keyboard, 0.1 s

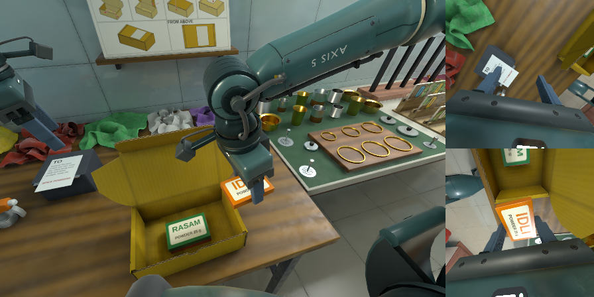R 50 296 242, 19 98 8, -43 1 90, 59. L -351 228 319, 13 98 14, 64 3 -77, 73. Base. Camera 439, 0 64 77, 100 0 0

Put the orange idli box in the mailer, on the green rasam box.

R> a22 f6 s6 e1 x1
